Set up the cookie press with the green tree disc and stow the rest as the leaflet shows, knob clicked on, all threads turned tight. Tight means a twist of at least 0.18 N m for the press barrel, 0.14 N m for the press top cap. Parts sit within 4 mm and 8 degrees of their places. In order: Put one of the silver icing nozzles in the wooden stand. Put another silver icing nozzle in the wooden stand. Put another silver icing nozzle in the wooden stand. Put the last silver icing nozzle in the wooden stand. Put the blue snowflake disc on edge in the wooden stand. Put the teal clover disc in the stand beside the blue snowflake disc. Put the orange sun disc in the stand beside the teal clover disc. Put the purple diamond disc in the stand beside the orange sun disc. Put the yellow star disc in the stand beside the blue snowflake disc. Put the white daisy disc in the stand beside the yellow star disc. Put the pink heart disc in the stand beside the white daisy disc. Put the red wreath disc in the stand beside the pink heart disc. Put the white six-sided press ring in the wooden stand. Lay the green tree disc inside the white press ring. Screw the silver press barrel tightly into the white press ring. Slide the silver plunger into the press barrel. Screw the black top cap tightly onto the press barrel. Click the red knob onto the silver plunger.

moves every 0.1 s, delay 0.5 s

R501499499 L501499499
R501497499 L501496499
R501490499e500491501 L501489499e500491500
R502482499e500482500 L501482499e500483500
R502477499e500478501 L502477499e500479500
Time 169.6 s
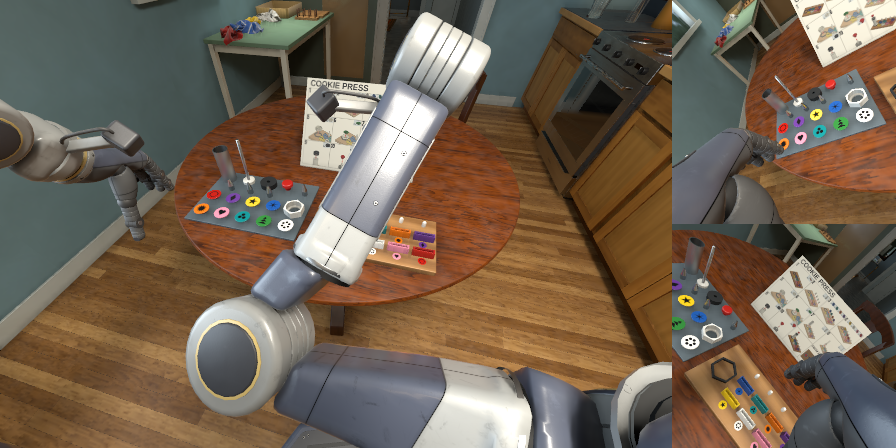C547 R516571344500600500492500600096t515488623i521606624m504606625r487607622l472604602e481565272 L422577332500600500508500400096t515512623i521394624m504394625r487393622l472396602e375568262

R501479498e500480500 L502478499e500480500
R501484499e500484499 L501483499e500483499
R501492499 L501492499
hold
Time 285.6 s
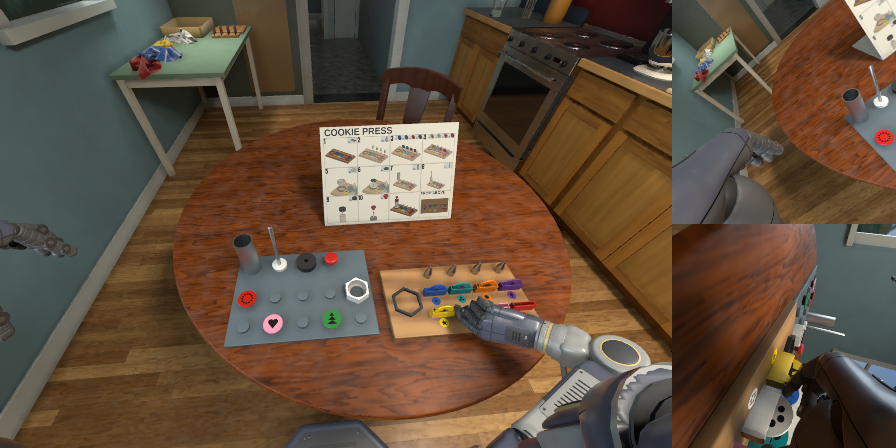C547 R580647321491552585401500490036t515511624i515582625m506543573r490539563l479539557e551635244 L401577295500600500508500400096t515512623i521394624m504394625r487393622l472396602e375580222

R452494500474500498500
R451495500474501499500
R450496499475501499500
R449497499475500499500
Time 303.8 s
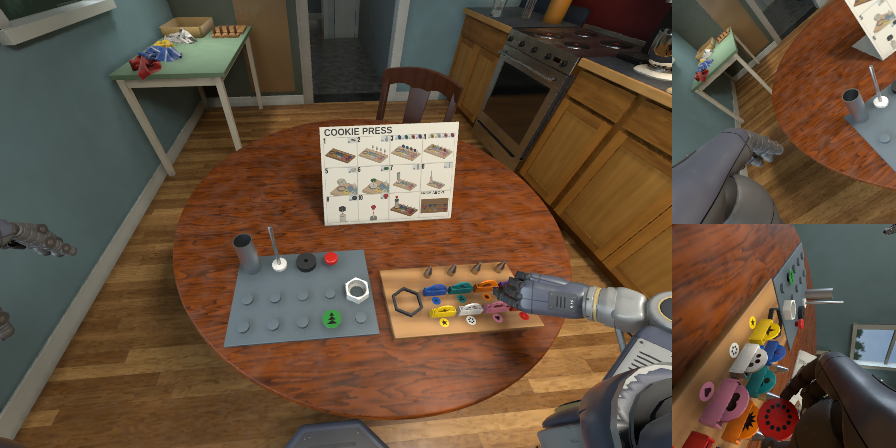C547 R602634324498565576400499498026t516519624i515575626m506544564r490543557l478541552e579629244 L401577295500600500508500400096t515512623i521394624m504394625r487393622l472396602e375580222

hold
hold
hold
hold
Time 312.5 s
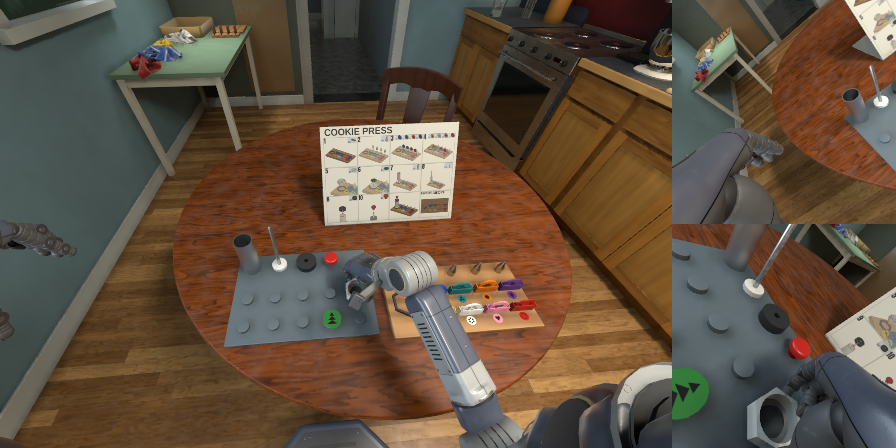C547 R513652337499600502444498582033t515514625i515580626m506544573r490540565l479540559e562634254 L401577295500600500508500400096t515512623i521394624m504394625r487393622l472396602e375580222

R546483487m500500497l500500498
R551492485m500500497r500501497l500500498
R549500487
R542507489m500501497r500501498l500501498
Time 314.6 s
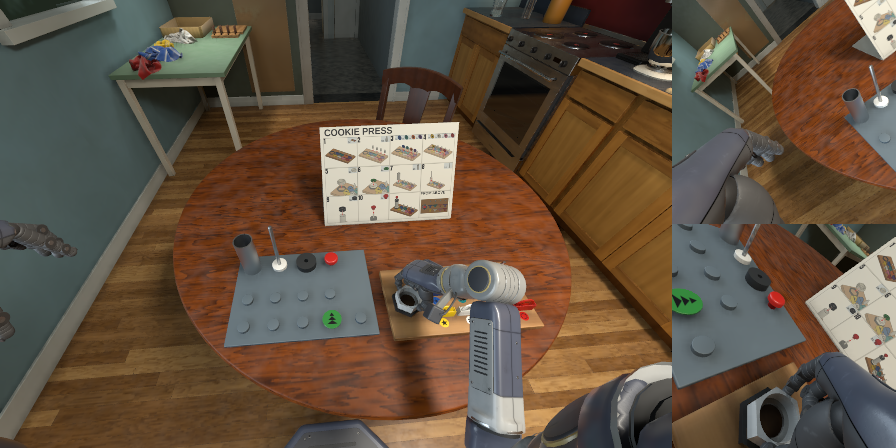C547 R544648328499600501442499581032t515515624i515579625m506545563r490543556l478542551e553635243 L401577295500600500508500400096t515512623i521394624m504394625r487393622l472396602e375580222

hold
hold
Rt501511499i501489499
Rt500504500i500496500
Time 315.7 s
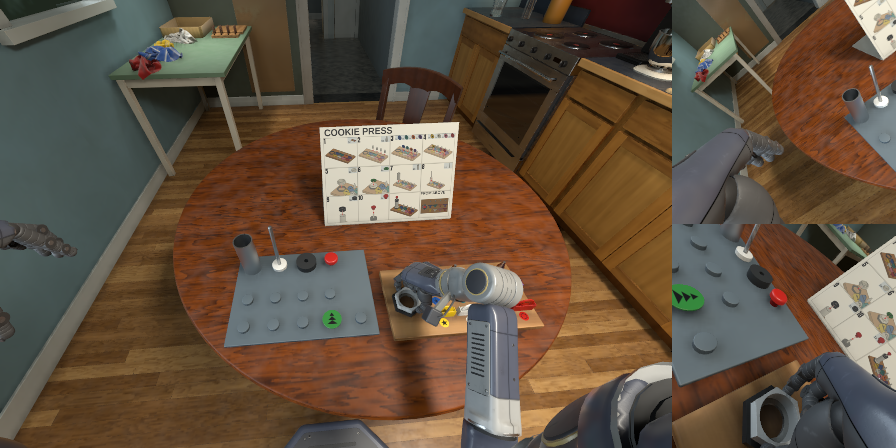C547 R544650329499600501442499582036t515512625i515582625m506545563r490543556l478542551e552635243 L401577295500600500508500400096t515512623i521394624m504394625r487393622l472396602e375580222

Rm500500506r500499504l501500503
R501499499r500500504l500500503
R500492499r500500502l500500502
R495486498499500502500m500500501r500500502
R479489495496500507500m500500501r500500502l501500501
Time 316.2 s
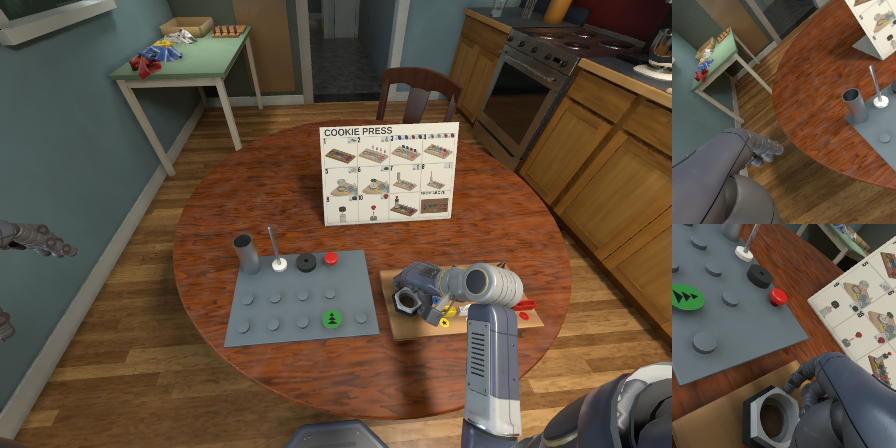C547 R544650329499600501442499582043t515507625i515587625m506543569r490541559l478541554e552635242 L401577295500600500508500400096t515512623i521394624m504394625r487393622l472396602e375580222

R463495492493500512500l501500501
R455499490491500514500r500499501
R452500489490500514500l500499501
R451500489490500515500
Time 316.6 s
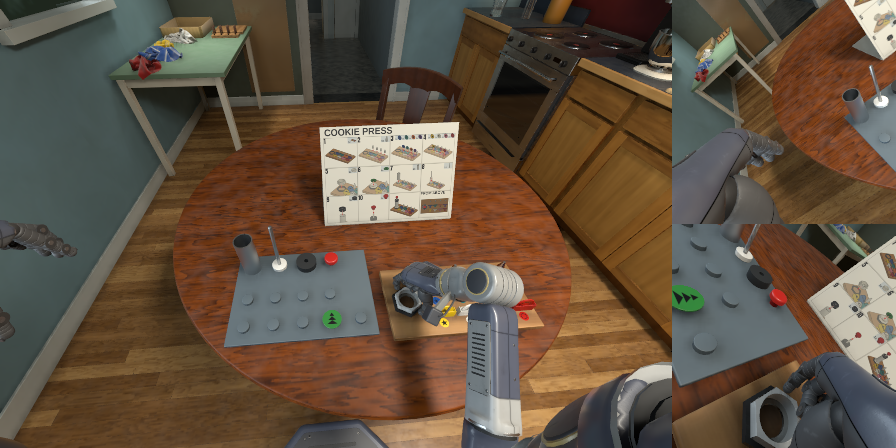C547 R544647328499600501442499582044t515506624i515587625m506543573r490541564l478540558e554635244 L401577295500600500508500400096t515512623i521394624m504394625r487393622l472396602e375580222

R452500490490500515500
R455500490491501514500
R461501491493501513500
R472501493495500510500
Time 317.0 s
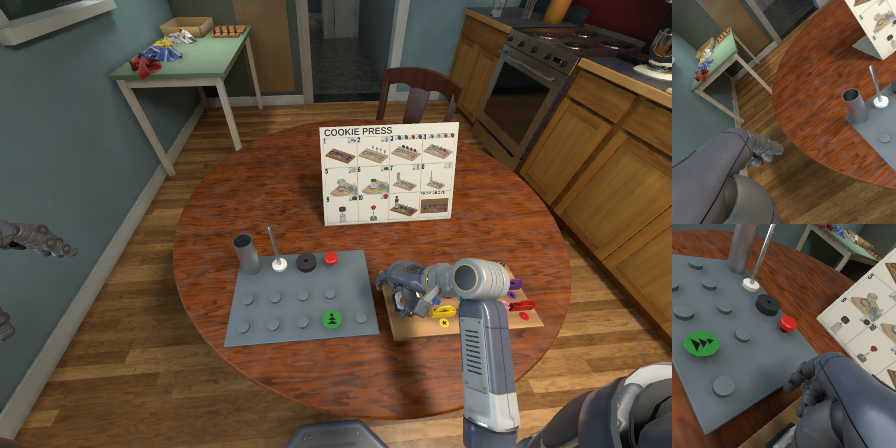C547 R527645325482598489442498582044t515506625i515587625m506543574r490540566l479540559e555635244 L401577295500600500508500400096t515512623i521394624m504394625r487393622l472396602e375580222

R482500495496500506500
R492499498498500503500
R499499499
hold
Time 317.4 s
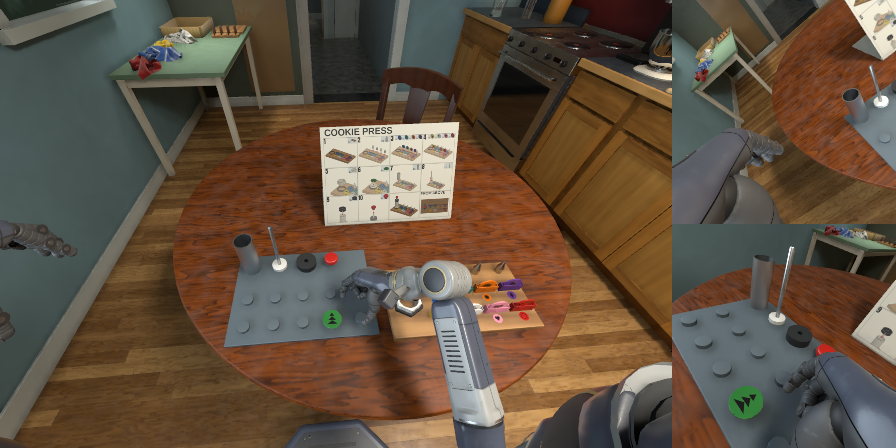C547 R505645320462589476443498582044t515506625i515587625m506543574r490540566l478539559e554635244 L401577295500600500508500400096t515512623i521394624m504394625r487393622l472396602e375580222

hold
R501511499t500503500i500496500
R500521499t500504500i500495500
R500520499t500504500
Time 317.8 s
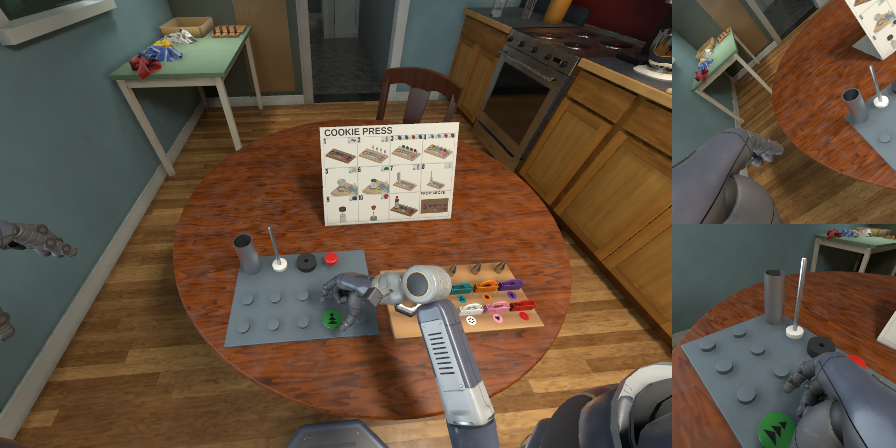C547 R498645319455585472443498582044t515506625i515587625m506543574r490540566l478539559e555635244 L402577295500600500508500400096t515512623i521394624m504394625r487393622l472396602e376580222

R501513500t500504500
R502508500t500503500i500495500
R502504499t500501500i500499500
R501501499t500504500i500496500
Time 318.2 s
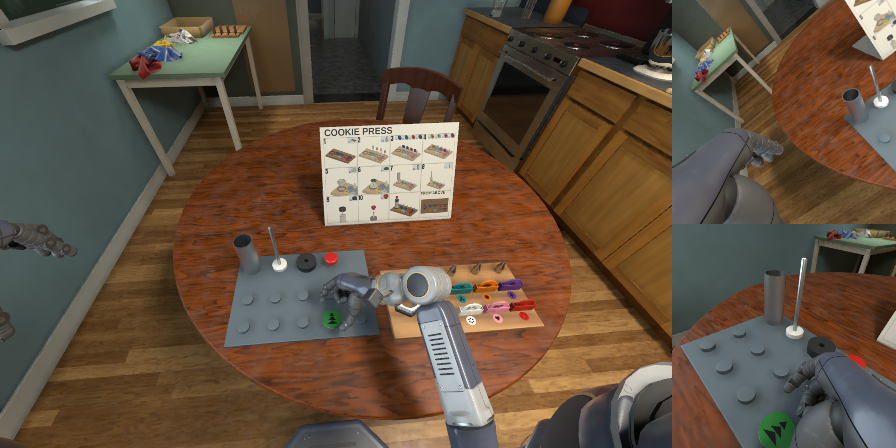C547 R498649318455585472443497582042t515507625i515585625m506543574r490540566l478539559e552635242 L401577295500600500508500400096t515512623i521394624m504394625r487393622l472396602e376580222

Rt499500500i500502500
hold
Rt499499500
Rt499504500i500495500
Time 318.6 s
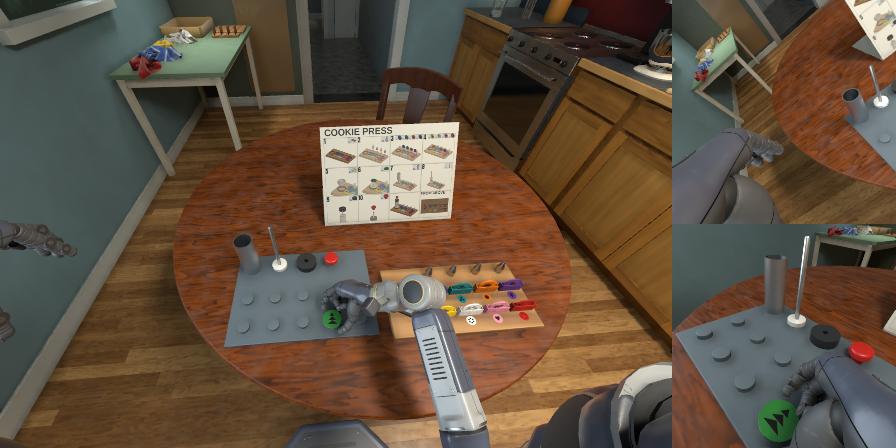C547 R498654319455585472443497582035t515512624i515580625m506543574r490540566l478539559e550635240 L402577295500600500508500400096t515512623i521394624m504394625r487393622l472396602e376580222

Rt500506500i500493500
Ri500496500m500500499r500501499l500500499
Rt500509499i501494499m500500497r500500497l501500497
Rt500508499i501493499
Rm500500497r500500497l501501497
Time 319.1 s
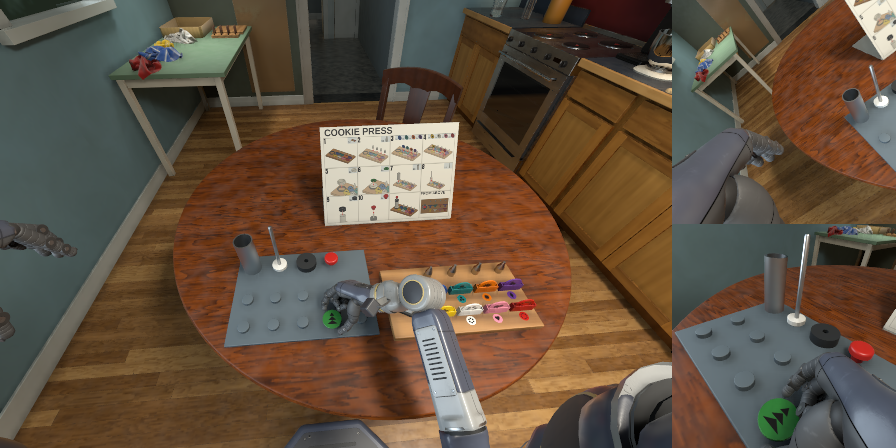C547 R498654319455585472443497582035t516512625i515581625m506543574r490540566l478539559e551635240 L401577295500600500508500400096t515512623i521394624m504394625r487393622l472396602e376580222

R501499499t499507499m500500497r500500497
R502491499i500493499m500500497r500500497l500500498
R506482501501500499500m500500497r500500497l500500498
R521478504504500494500t501507499m500500497l500501498
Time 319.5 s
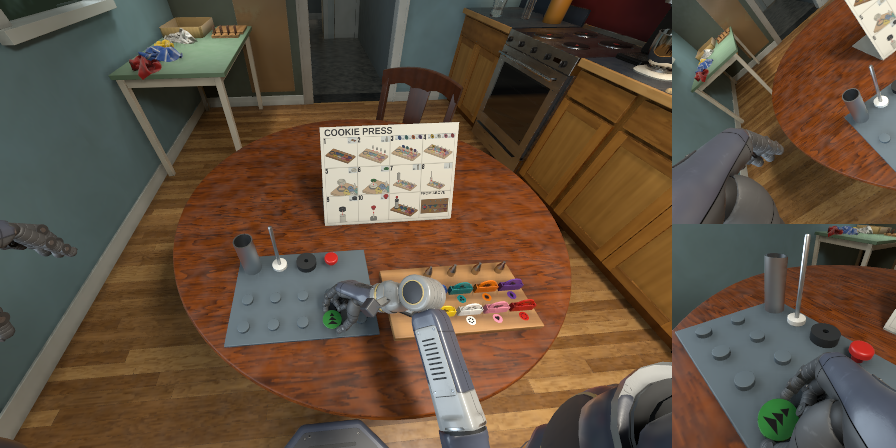C547 R498654319455585472443498582026t516518624i515575625m506543572r490540564l479539558e551635240 L401577295500600500508500400096t515512623i521394624m504394625r487393622l472396602e376580222

R538480507507500490500
R548485509509500487500m500501498r500501499l500501499
R552489509510500486500e512500507
R553491510510500486500e513500507
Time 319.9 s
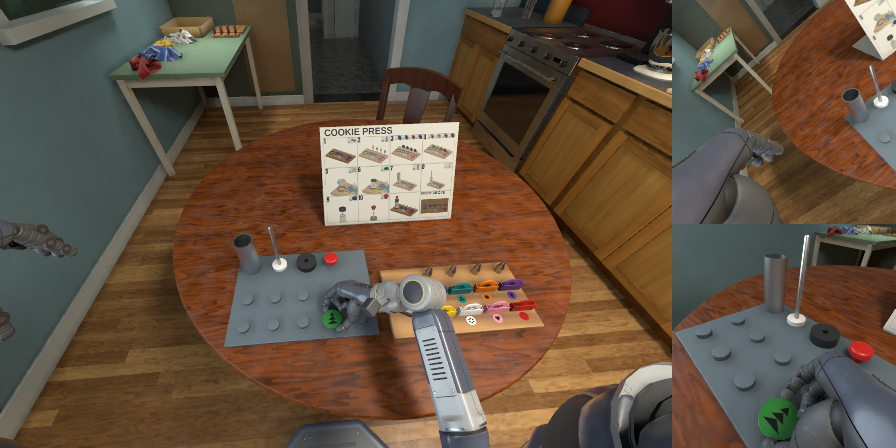C547 R498652319455585472443497582026t515518624i515575625m506543568r490540561l479540555e552635242 L402577295500600500508500400096t515512623i521394624m504394625r487393622l472396602e376580222

R553493510509500486500r500501499
R548495509509499486500
R542497508508500488500
R528501505505500492500
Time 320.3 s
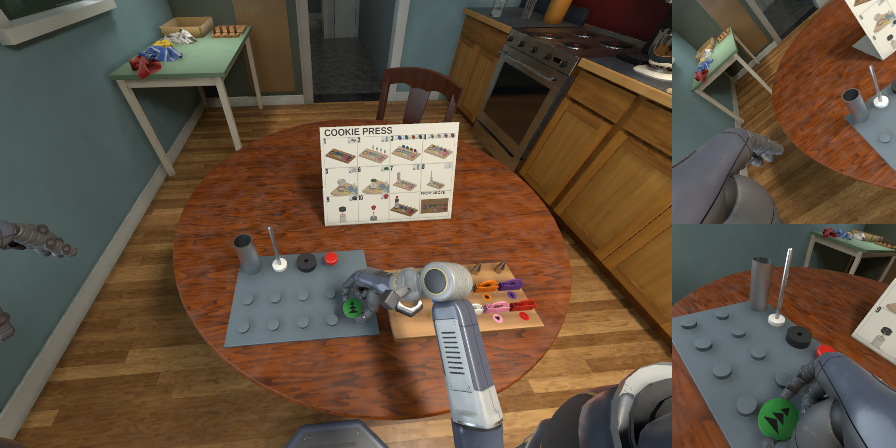C547 R515644322470594482443497582026t516519624i515575625m506544565r490541559l479541553e556635245 L402577295500600500508500400096t515512623i521394624m504394625r487393622l472396602e375580222

R516504502503500495500
hold
hold
hold
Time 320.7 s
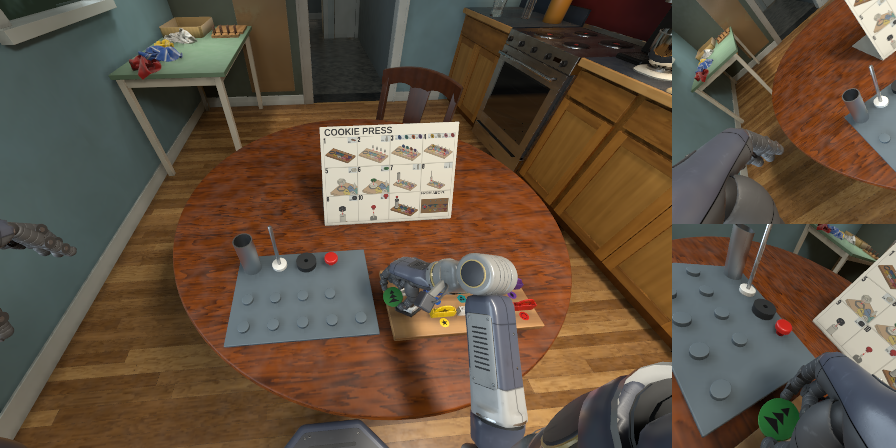C547 R538642327490599496442497582026t516519624i515575625m506544565r490542558l478541553e559635247 L401577295500600500508500400096t515512623i521394624m504394625r487393622l472396602e375580222

hold
hold
hold
hold
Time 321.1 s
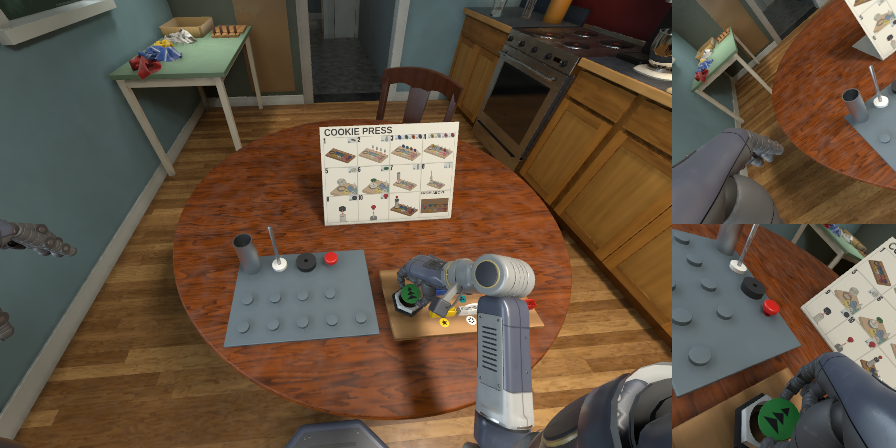C547 R544643329496600500443498582026t516519624i515575625m506544565r490542558l478541553e558635246 L401577295500600500508500400096t515512623i521394624m504394625r487393622l472396602e375580222

R500504499
R499508499
R499507498
R500505498
R500503499
R500502499
hold
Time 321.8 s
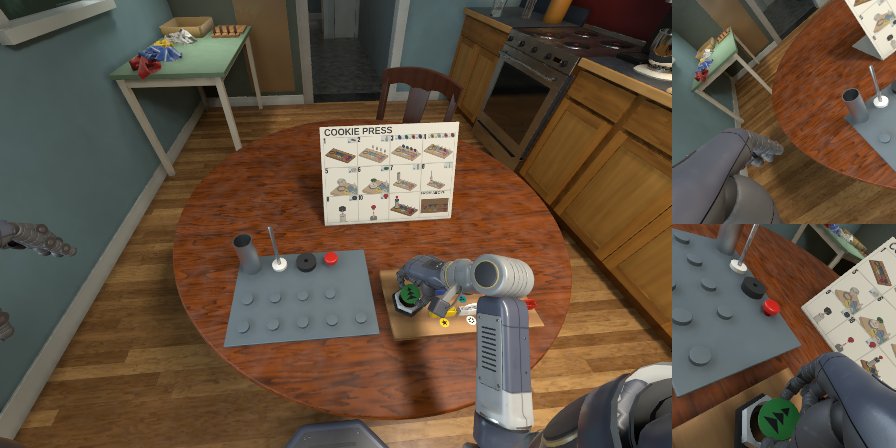C547 R544644328496600500443498582026t516519624i515575625m506544565r490542558l478541553e556635245 L401577295500600500508500400096t515512623i521394624m504394625r487393622l472396602e375580222

R500500499
hold
hold
Rt500505499i500495499
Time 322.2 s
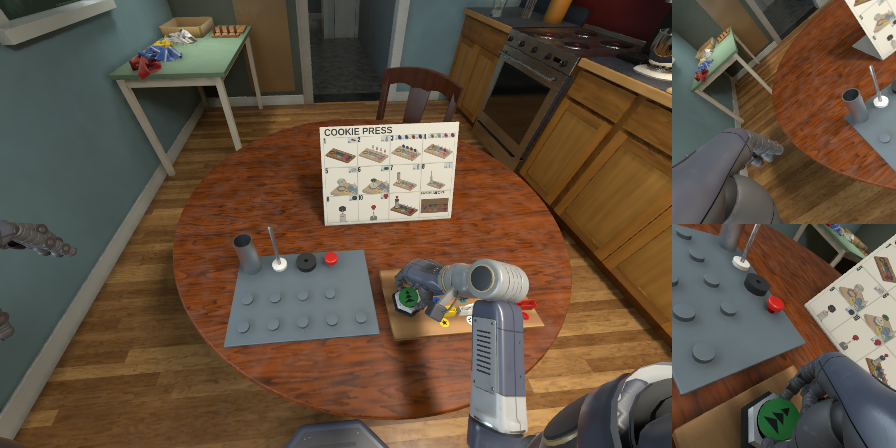C547 R543646328496600500443498582026t516519624i515575625m506544565r490542558l478541553e555635244 L401577295500600500508500400096t515512623i521394624m504394625r487393622l472396602e375580222

Rt500502500i500498500
Rt500499500i500501500
Rt500498500i500502500
Rt500497500i500503500
Rt500496500i500504500
Rt500496500
Rm500500502r500500502l500499501
Rm500499505l500499504
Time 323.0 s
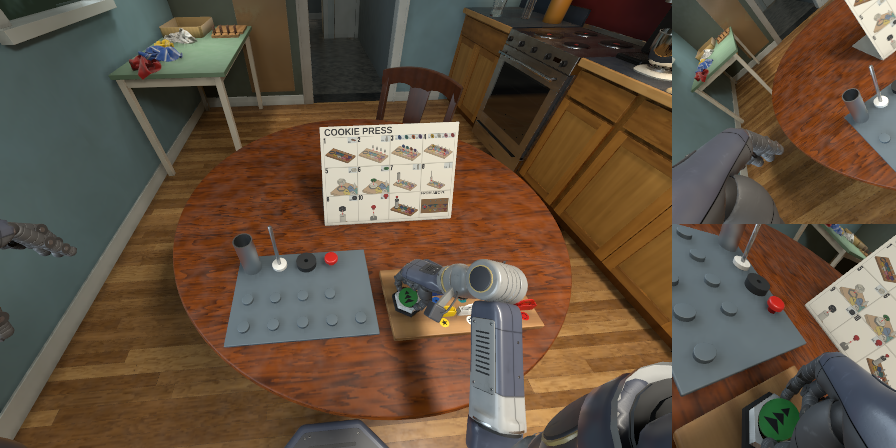C547 R543646328496600500443498582028t516517624i515576625m506544565r490542558l478541553e554635244 L401577295500600500508500400096t515512623i521394624m504394625r487393622l472396602e375580222

Rm500500506
R501499499m500500506r500500502l500500503
R501495499m500500504
R501490499i501501500r500500502l500500502
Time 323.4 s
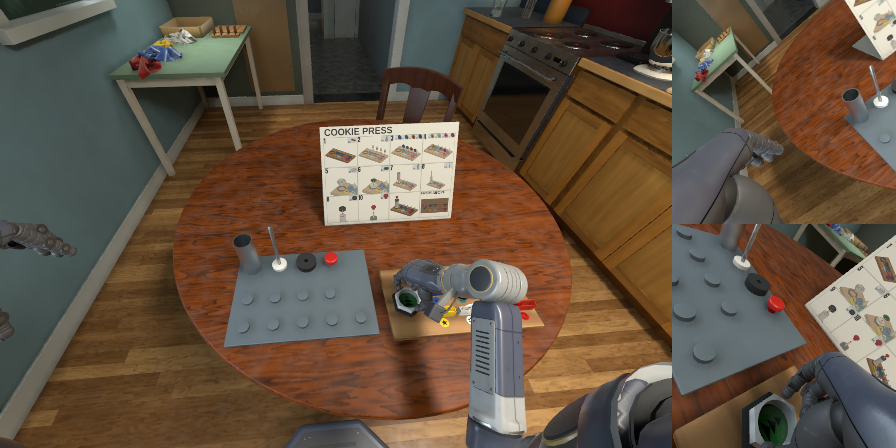C547 R543646328496600500443498582034t515513624i515580625m506544565r490542558l478541553e554635244 L401577295500600500508500400096t515512623i521394624m504394625r487393622l472396602e375580222

R501484499m500500501r500500502
R501481499i500501500m500500501
R501486499r500500502l501500501
R500495499
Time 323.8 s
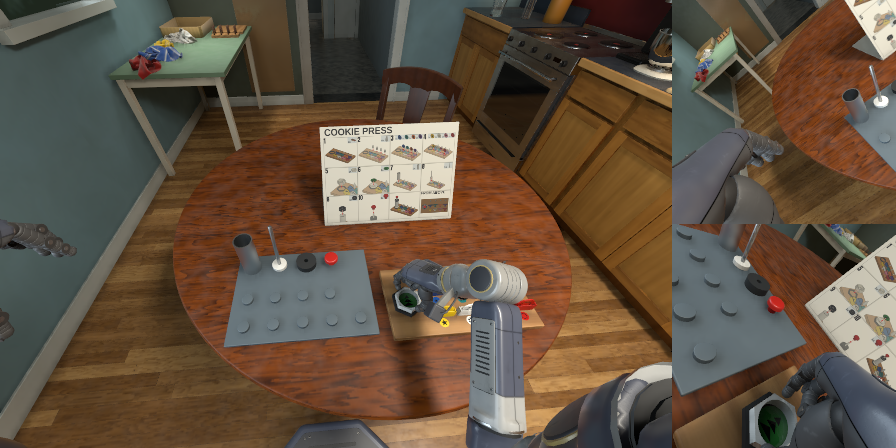C547 R543646328496600500443498582034t515513624i515580625m506544572r490541561l478540557e555635244 L401577295500600500508500400096t515512623i521394624m504394625r487393622l472396602e375580222

Rr500500502l501499501
Rr500499501
Rr500499501 L501499499
R501495499r500499501e503494500 L501495499e500495500
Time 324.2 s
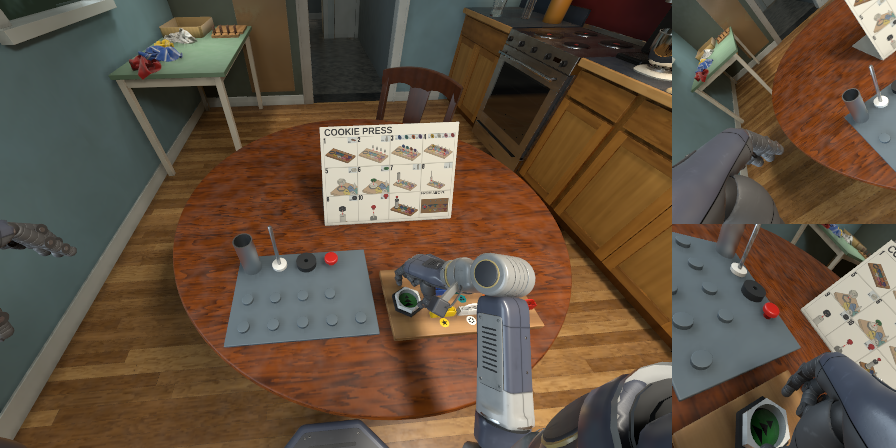C547 R543639328496600500443498582035t515513624i515581625m506544574r490541563l478540558e560634248 L401577295500600500508500400096t515512623i521394624m504394625r487393622l472396602e375580222

R501487499e503487500 L501487499e500487500
R501480500e503481502 L501479499e499480501
R501475499e505479504 L501474499e498476502
R501476499e504479503 L501475499e499477502
R501479499e501480501 L501479499e500479501
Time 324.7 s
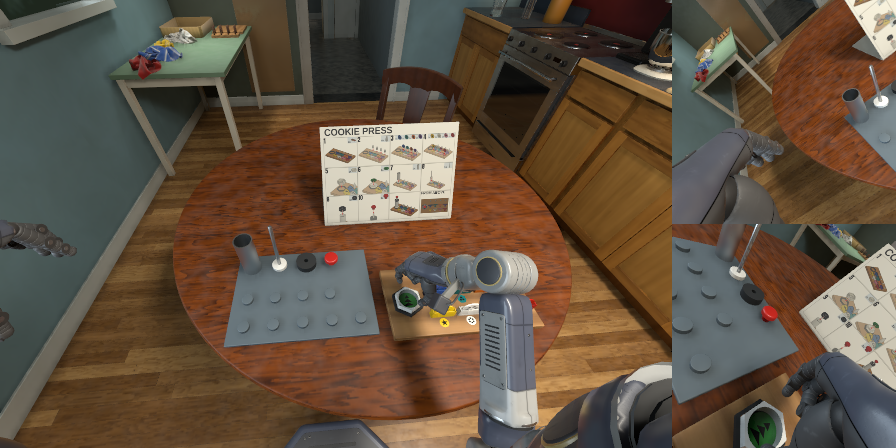C547 R543639328496600500443498582035t515513624i515581625m506544574r490541565l479539560e561634248 L402577295500600500508500400096t515512623i521394624m504394625r487393622l472396602e375579222

R501481499e500480500 L501481499e500481500
R500481499e499480500 L501481499e500482500
R500482499e497480499 L501482499e501483499
R501488499e494482496 L501487499e502487498
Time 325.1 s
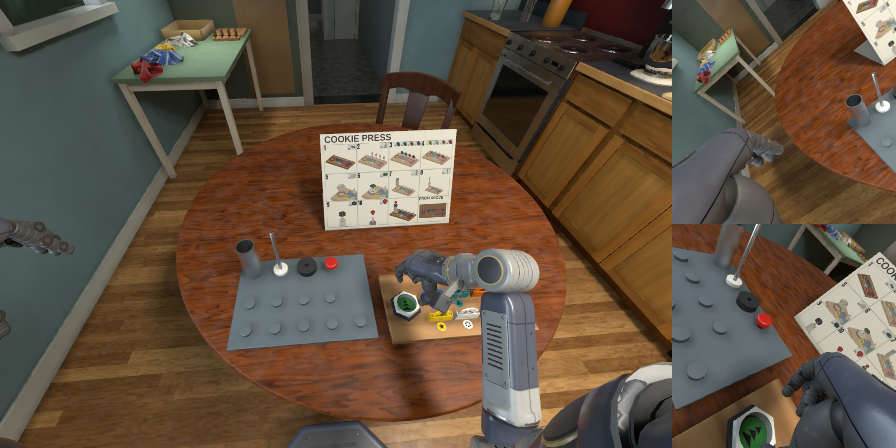C547 R543637328496600500443498582035t515513624i515581625m506544574r491540566l479539560e563633249 L401575295500600500508500400096t515512623i521394624m504394625r487393622l472396602e375577222

R501495499e495490497
hold
hold
hold
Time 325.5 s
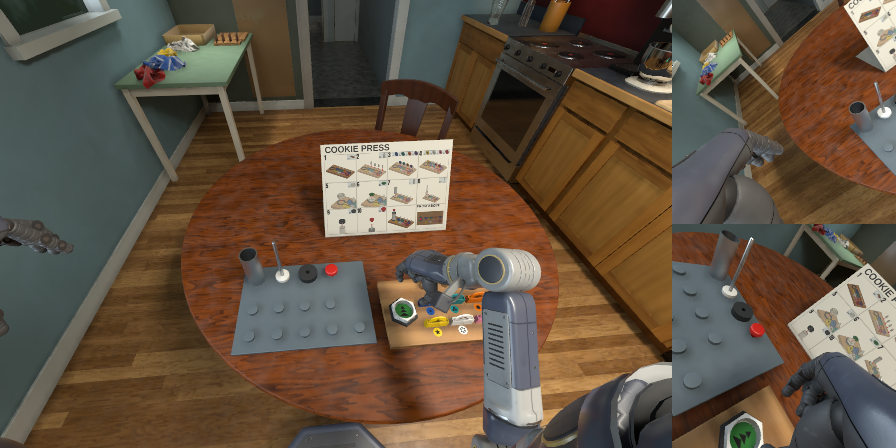C547 R543637328496600500443498582035t515513624i515581625m506544574r491540566l479539560e562633248 L401575295500600500508500400096t515512623i521394624m504394625r487393622l472396602e375578222

hold
B499502500
B494509500
B486520500
